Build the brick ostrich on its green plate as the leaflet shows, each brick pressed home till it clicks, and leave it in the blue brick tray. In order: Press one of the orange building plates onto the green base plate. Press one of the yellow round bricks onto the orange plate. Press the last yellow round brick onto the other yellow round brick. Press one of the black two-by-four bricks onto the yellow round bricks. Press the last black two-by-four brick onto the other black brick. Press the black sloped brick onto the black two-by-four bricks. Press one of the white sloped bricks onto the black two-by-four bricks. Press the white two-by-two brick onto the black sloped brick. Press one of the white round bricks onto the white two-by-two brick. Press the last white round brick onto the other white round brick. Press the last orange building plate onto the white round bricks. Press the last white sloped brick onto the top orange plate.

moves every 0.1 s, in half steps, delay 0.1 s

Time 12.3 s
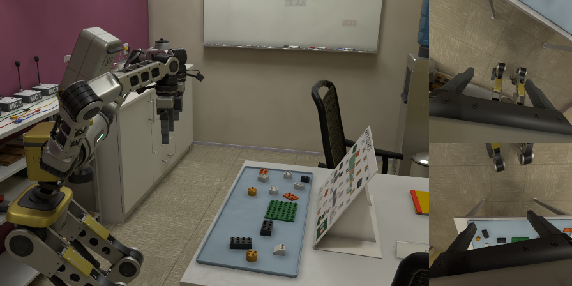C520 R464618591500600500503500600110e415577540 L465625675500600500497500400110e422583732

hold
R500496500 L500494500
R500482500e500484500 L500482500e500482500
R500466500e500466500 L500468500e500466500
R500456500e500458500 L500456500e500458500
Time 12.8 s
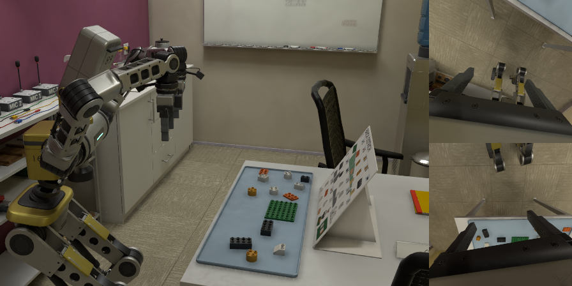C520 R464615591500600500503500600110e415576540 L465621675500600500497500400110e422582732

R500452500e500458502 L500450500e500458498
R500452500e500458502 L500452500e500458498
R500458500e500458500 L500458500e500460500
R500462500e500460500 L500462500e500460500
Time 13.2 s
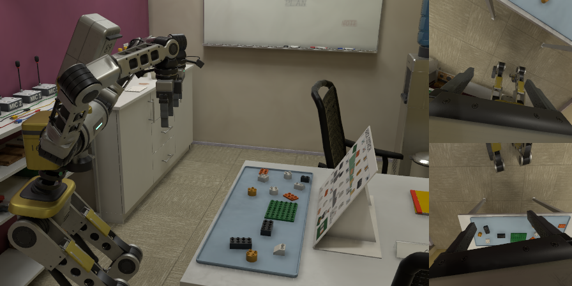C520 R464604591500600500503500600110e415567540 L465611675500600500497500400110e422572731

R500464500e500460500 L500464500e500462500
R500464500e500462500 L500464500e500462502
R500470500e502462498 L500472500e501464504
R500486500e501476496 L500486500e501476504
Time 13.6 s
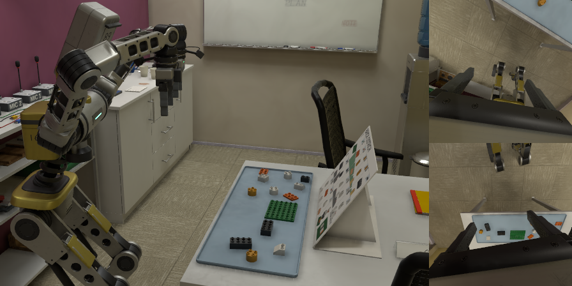C520 R464596591500600500503500600110e415558540 L465603675500600500497500400110e422564731

R500498500
hold
hold
hold
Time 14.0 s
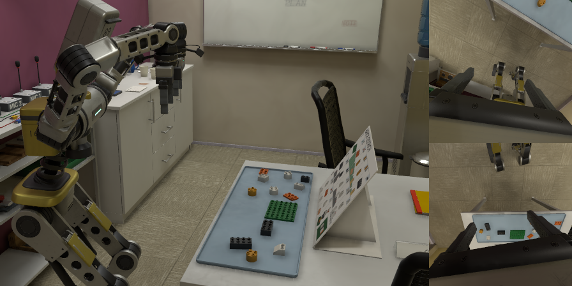C520 R464595591500600500503500600110e415555540 L465602675500600500497500400110e422561732

hold
B505500499
B515500497
B527500495
B538500493
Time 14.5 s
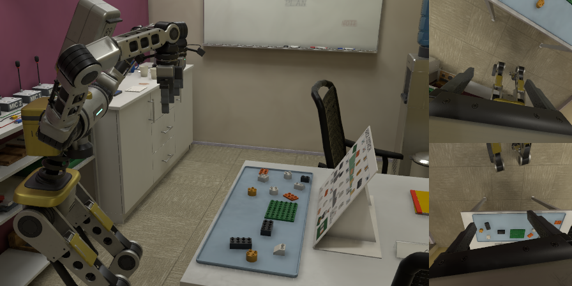C520 R466595591500600500503500600110e417555540 L467602674500600500497500400110e425561731

B548500492
B555499490
B560499489
B563499488
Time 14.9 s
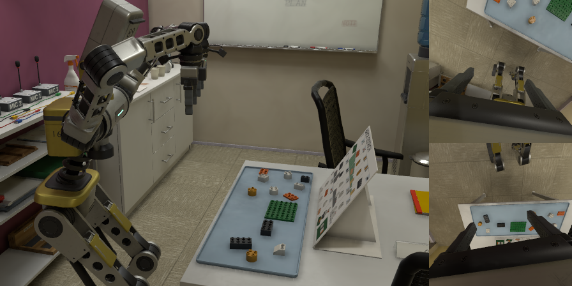C520 R485595588500600500506500600110e435555538 L488602671500600500494500400110e448561729

B563500488
B561500489
B556499490
B550499491
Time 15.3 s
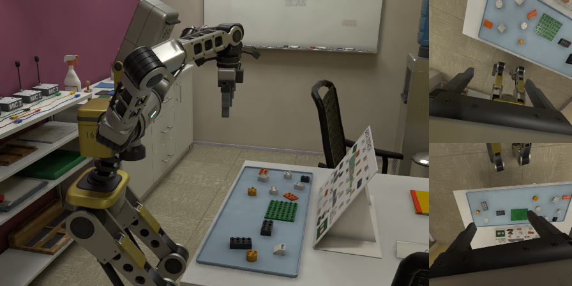C520 R512595582500600500510500600110e460555534 L518602666500600500491500400110e479561725

B541500492
B530500494
B519500497
hold
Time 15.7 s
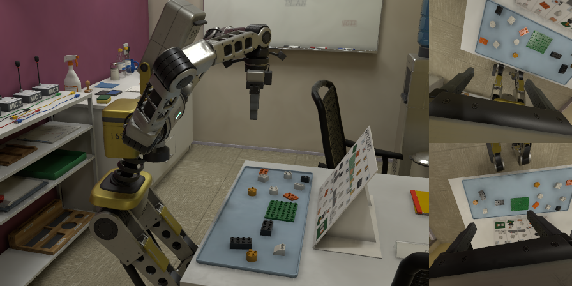C520 R529595578500600500512500599110e476555531 L538602661500600500488500401110e500561722

hold
hold
hold
hold
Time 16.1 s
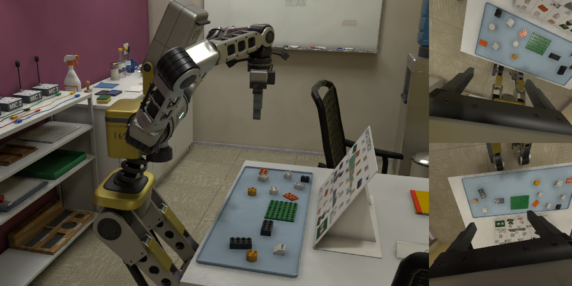C520 R530595578500600500512500599110e478555531 L539602661500600500488500401110e502561721

hold
hold
E502509
E507532
E515563
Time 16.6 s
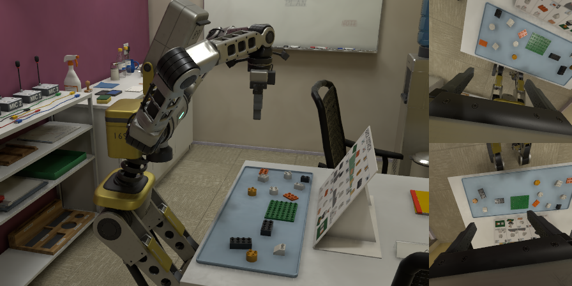C520 R531595578500600500512500599110e478555531 L539602661500600500488500401110e502561721

E521589
E522597
E519584
E512554
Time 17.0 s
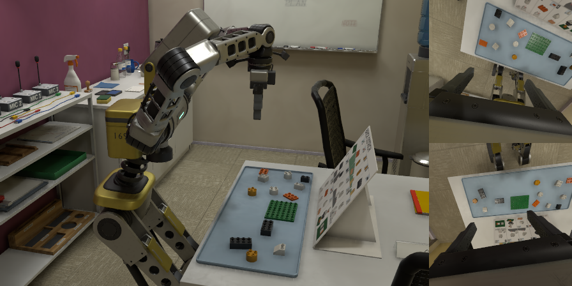C520 R531595578500600500512500599110e478555531 L539602661500600500488500401110e502561721

hold
hold
hold
hold
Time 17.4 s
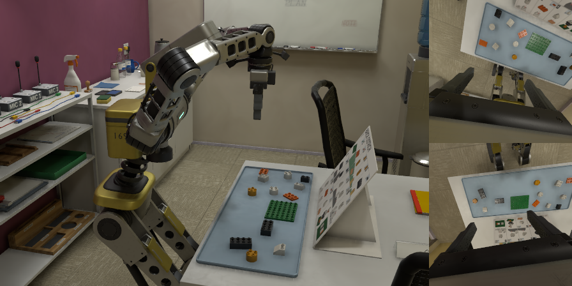C520 R531595578500600500512500599110e478555531 L539602661500600500488500401110e502561721

hold
hold
R498520490500510500460 L509520492500496500460
R497542476500520500460 L517544482500492500460
R498564462500534500460 L527568472500486500460
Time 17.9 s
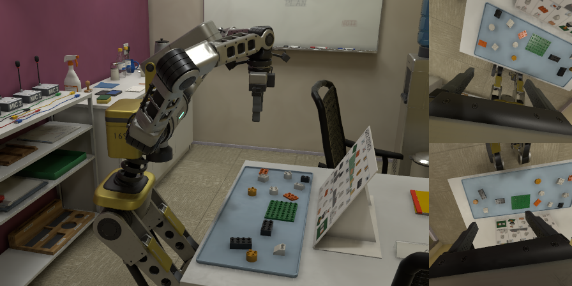C520 R530598576500600500517500598087e477555530 L540605660500600500490500400093e503561721

R497578454500546500474e494542450 L532582467500480500478e532510475
R496586452500556500500e499556443 L536590464500476500500e536510468
R496588450500562500500e494554448 L538590464500474500500e540514463
R496588450500566500500e491556453 L538592464500472500500e541518461
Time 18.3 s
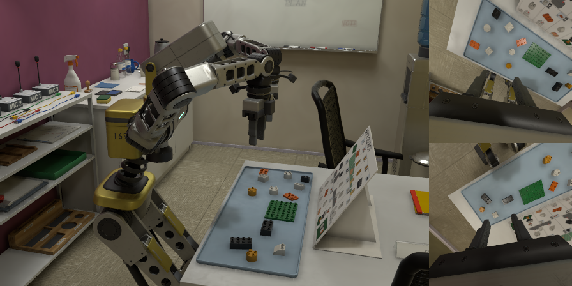C520 R530616566500600500552500585046e476564520 L547623652500600500506500400056e510564716

R496588450500570500500e491562453 L536590464500472498500e543522459
R496588450500572500500e489564457 L536590464500470498500e542526455
R496586452500572500500e488566462 L538592464500470500500e541530451
R496586450500572500500e485568464 L538592464498472500500e543536449
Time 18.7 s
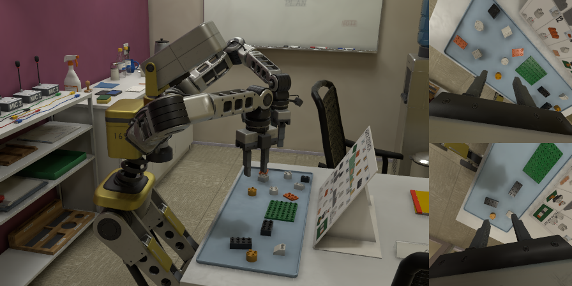C520 R528635555500600500588500547046e474577510 L555644644500600500528501404056e520568706

R496588450500572500500e482566469 L538590464500472498500e544550456
R496588450500570500500e480564473 L536590464500474498500e543562461
R496588450498566500500e477552478 L534588465498478498500
R496586450498562500500e480552484 L529576470500482498500
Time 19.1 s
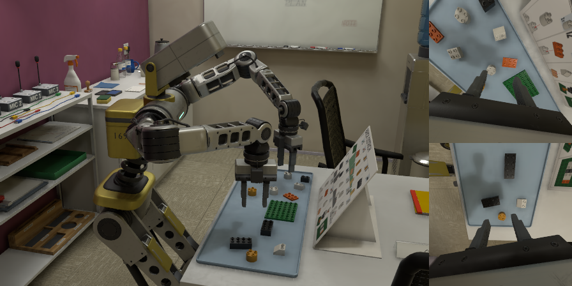C520 R528655544500600500600500494046e470592502 L564664636499600500547500412056e529579695

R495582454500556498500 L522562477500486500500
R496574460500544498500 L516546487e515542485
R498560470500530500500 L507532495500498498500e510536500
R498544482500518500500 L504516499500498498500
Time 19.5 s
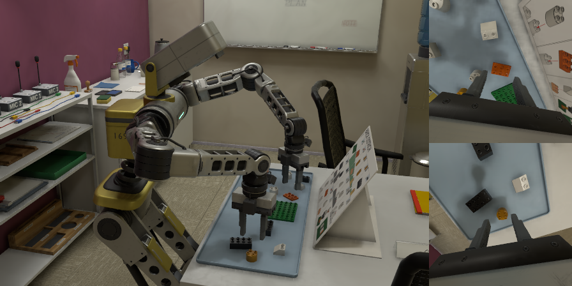C520 R527672534500600500591500457046e465601500 L568677632500600500555500416056e534590687

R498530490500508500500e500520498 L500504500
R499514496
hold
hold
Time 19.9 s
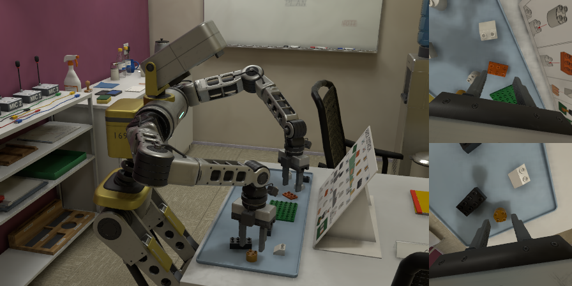C520 R526678532500600500588500452046e465605499 L568678632500600500555500417056e535592688

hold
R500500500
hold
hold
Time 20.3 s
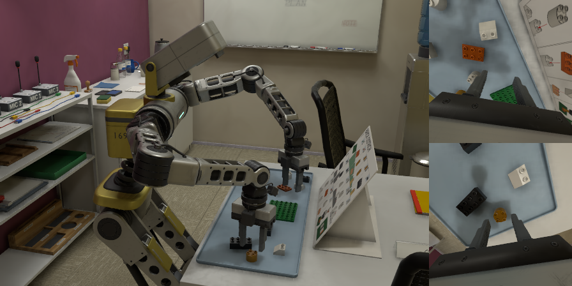C520 R526678532500600500588500452046e465605499 L568678632500600500555500417056e535592688

hold
hold
L496496519
L492494540500498500500
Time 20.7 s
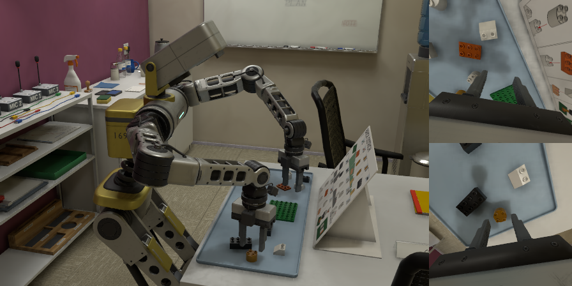C520 R526678532500600500588500452046e465605499 L568678632500600500555500417056e535592688

L489492559500496500500
L487492570500494500500e483494569
L489494566500494500500e483506569
L491498555
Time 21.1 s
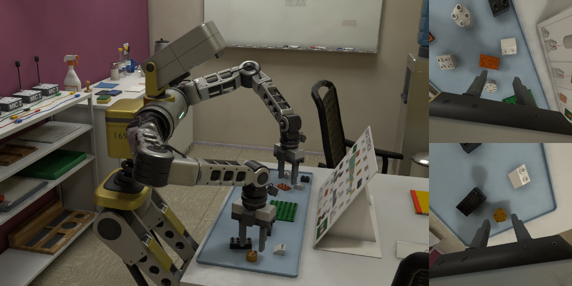C520 R526678532500600500588500452046e465605499 L565676646500600500558500419056e532590699

L493506536500498502500
L497512517
L499510506
L498504502
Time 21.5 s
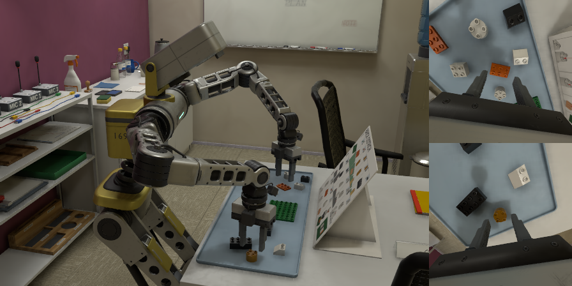C520 R526678532500600500588500452046e465605499 L564678652500600500559500419056e530591707

hold
hold
L502518500
L500534500e506526501
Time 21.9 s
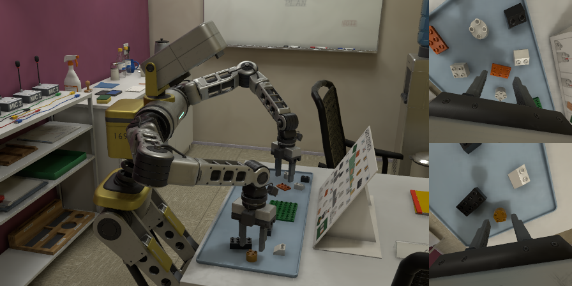C520 R526678532500600500588500452046e465605499 L564678652500600500559500419056e530591707

L500536500e507532503
L500528500e505526503
Le502514502
L500504500
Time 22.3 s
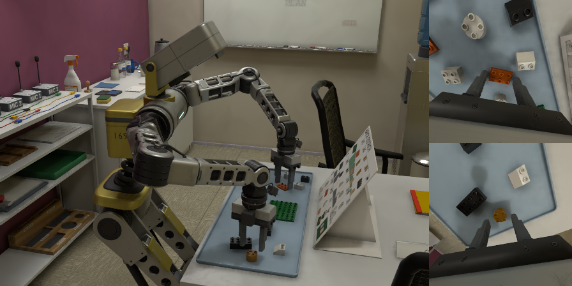C520 R526678532500600500588500452046e465605499 L564685652499600500559500419056e532597708

hold
L500500500500500500460
L500500500500500500460
L500500500500500500460
L500500500500500500490
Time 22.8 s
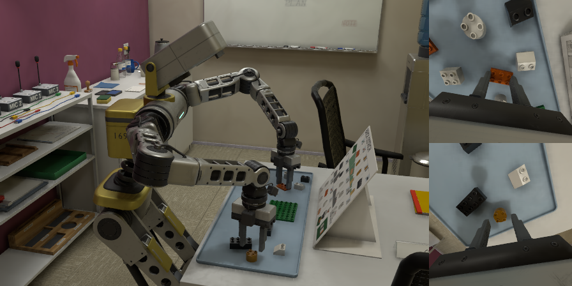C520 R526678532500600500588500452046e465605499 L564685652500600500559500419041e532598708

L500500500500500500490
L500500500500500500490
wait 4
L500480498500504500500
L501460494500512500500
L498454480500534500500
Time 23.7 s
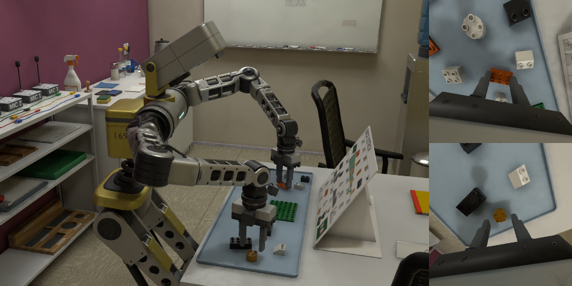C520 R526678532500600500588500452046e465605499 L564683652500600500557500418041e531597708

L494460462500556500500
L492474451500566500500
L491488447500566500500
L491498443500568500500
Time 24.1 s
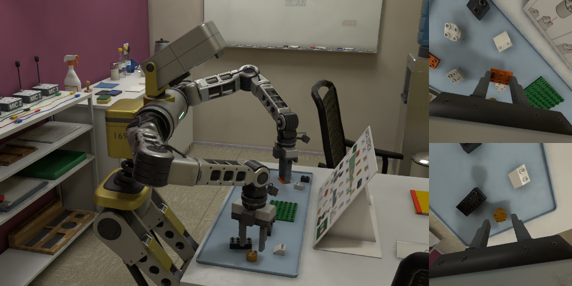C520 R526678532500600500588500452046e465605499 L563675643500600500519500402041e532594705

L491502436500566500500e514506448
L489504423500548500500e514504436
L488504411500528498500
L488506409
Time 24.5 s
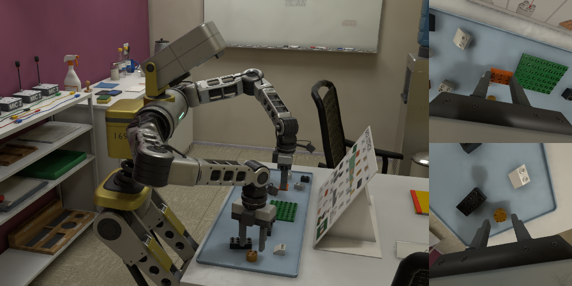C520 R526678532500600500588500452046e465605499 L560676628500600500477500403041e535596693

L487508413500502500500
L489510423
L490514439498500500500
L495518464
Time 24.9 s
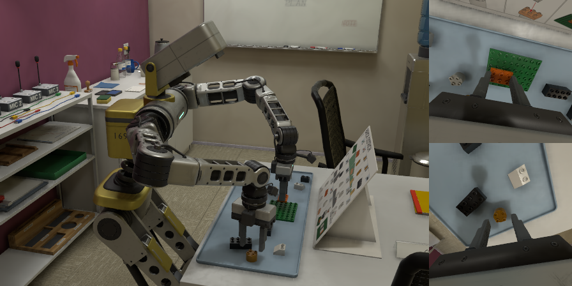C520 R526678532500600500588500452046e465605499 L558678610500600500474500403041e536599676

L497520486
L499516496
L500510500
hold
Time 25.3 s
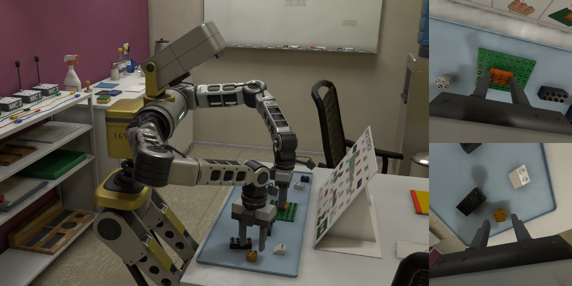C520 R526678532500600500588500452046e465605499 L557681606500600500474499403041e536602671

hold
hold
L500502500
L500506500
L500506500
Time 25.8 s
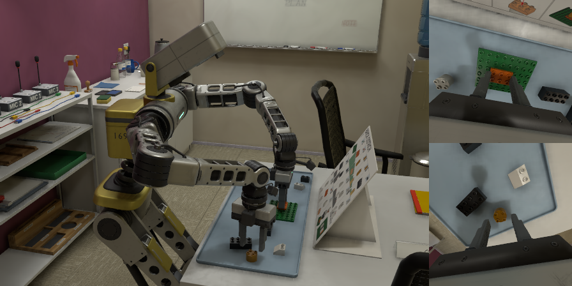C520 R526678532500600500588500452046e465605499 L557682606500600500474500403041e536603671

L500504500
L500504500
L500506500
hold
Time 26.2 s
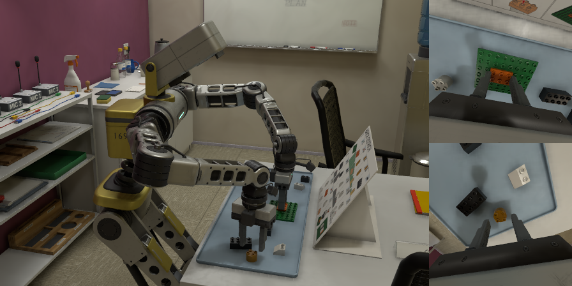C520 R526678532500600500588500452046e465605499 L557683606500600500474500403041e536603671

hold
L500508500
L500516500
L500520500
L500524500
hold
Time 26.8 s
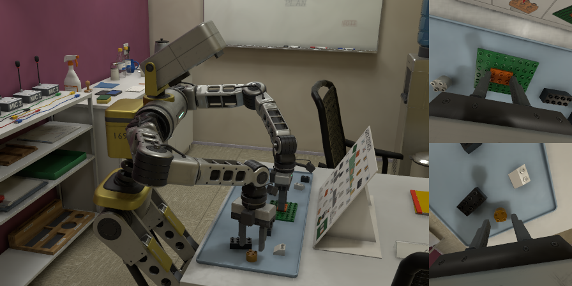C520 R526678532500600500588500452046e465605499 L557684606500600500474500403041e536604671

hold
hold
R502522500500502500500 L500510500
R502540500 L500502500500500500516
R502540500 L500500500
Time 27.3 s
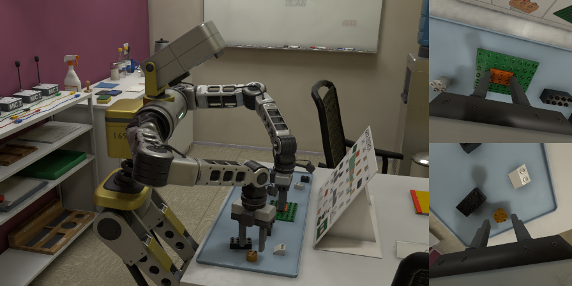C520 R526680532500600500588500452046e465605499 L557684606500600500474500403041e536604671

R500530500
R500518500
hold
R500500500
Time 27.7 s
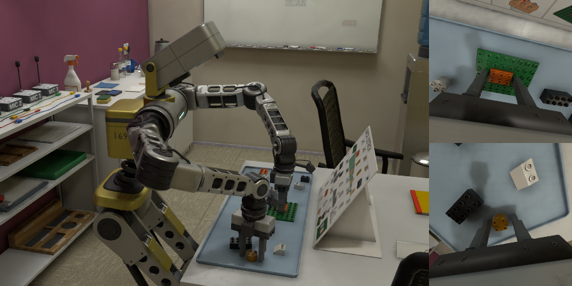C520 R526687532500600500588500452046e467607499 L557684606500600500474500403057e536604671

R498500500500500500460
R500500500500500500460
R500500500500500500460
R500500500500500500490
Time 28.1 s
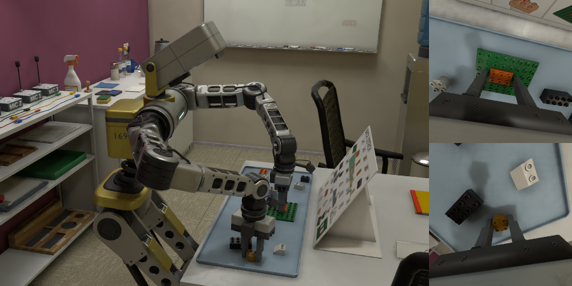C520 R526687532500600500587500452031e467607499 L557684606500600500474500403057e536604671

R500500500500500500490
R500500500500500500490
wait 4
R500476500 L497480505500498500500
R503450505 L493460514500494500500e498464519
R512436530500496500500 L476456542500478500500
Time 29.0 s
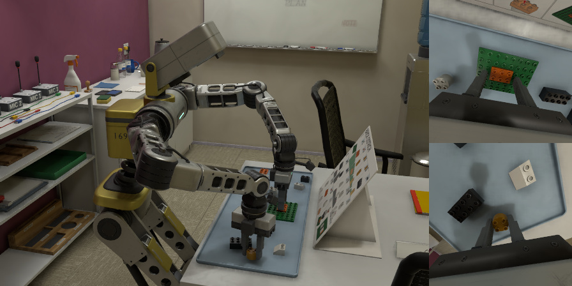C520 R526683532500600500587500452031e466607499 L556681607500600500475500403057e536603672

R522440557500492500500e540466514 L461464569500462500500
R533462581500492500500e571464529 L453474583500450500500
R540488596500492500500e589476539 L448482588500442502490
R541504602500490500500 L448486588500440502500
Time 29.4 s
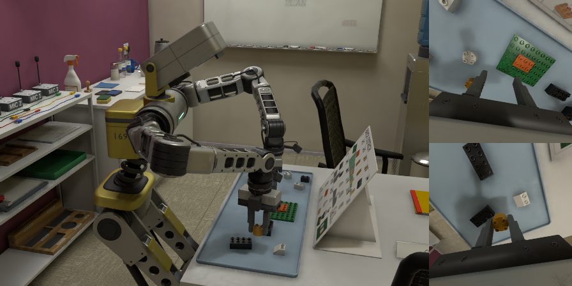C520 R532673546500600500590500456031e475600502 L548674622501600499506499400057e535593686

R541506602500490500500 L449486584500442502500
R541506602502490500500 L455488572500454502500
R541506602502488500500 L465490560500466502500
R542506600500488500500e577494576 L474494544502478500500
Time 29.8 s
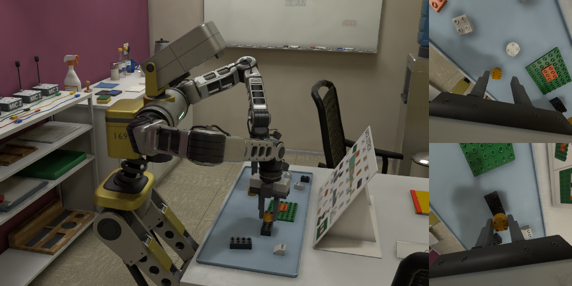C520 R542674569500600500593500464031e495598514 L538671639500600499543499410047e530586703

R542506600500490500500 L483496528502486500500
R540506600502492498500 L493498514
R538508598502492498500
R535510585500492500500 L500500500
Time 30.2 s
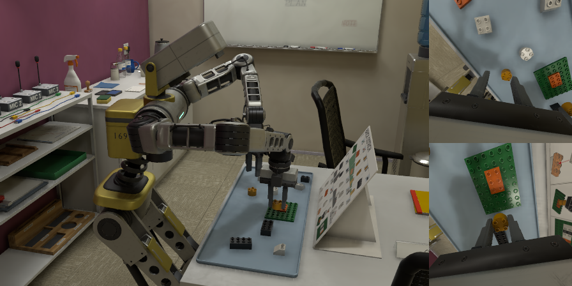C520 R551675591500600500596500471031e511599532 L535670645500600500552500414047e527584710

R528514568500494500500
R519518543
R508522519
R503518505
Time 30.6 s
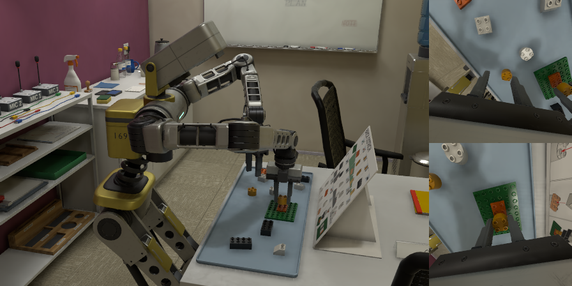C520 R556679604500600500597500474031e519602546 L535670645500600500551500414047e527584710

R500510502
hold
R500500498
hold
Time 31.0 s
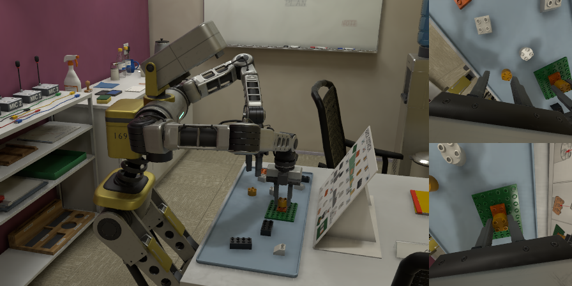C520 R557681605500600500597500474031e519604547 L535670645500600500551500414047e527584710

hold
R500504500
R500506498
R498506498
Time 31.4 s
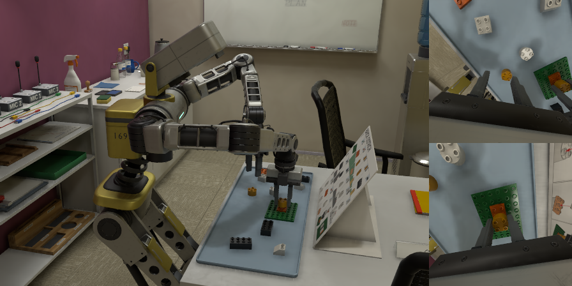C520 R557681604500600500597500474031e519604547 L535670645500600500551500414047e527584710

R498506500
hold
R500504500
R500504500
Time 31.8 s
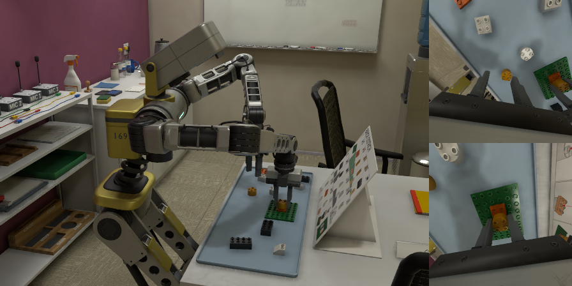C520 R556682604500600500597500474031e519604547 L535670645500600500551500414047e527584710

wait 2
R500506500
R500512500
R500516500
R500518500
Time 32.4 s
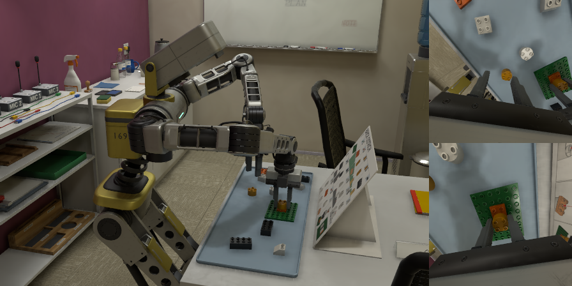C520 R556683604500600500597500474031e519605547 L535670645500600500551500414047e527584710

hold
hold
R500506500
R500502500500500500516 L500500500
R500500500
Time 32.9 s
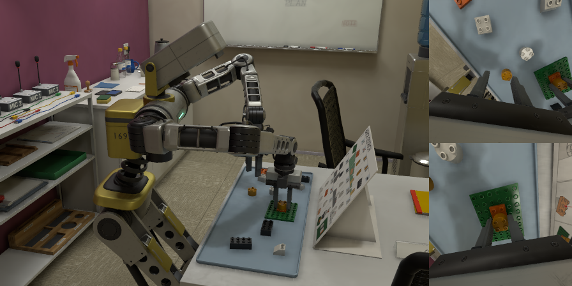C520 R556684604500600500597500474031e519605547 L535670645500600500551500414047e527584710

hold
hold
R500496500 L500502498
R500478498 L499510486
R494458491 L499518474
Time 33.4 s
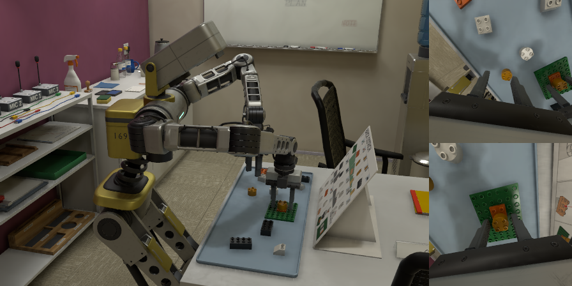C520 R556683604500600500597500474047e519605547 L535670645500600500551500414047e527584710

R477456466e480464461 L498526468e517506462
R461464436 L496528470
R449480420 L496526480
R445494417 L498520492
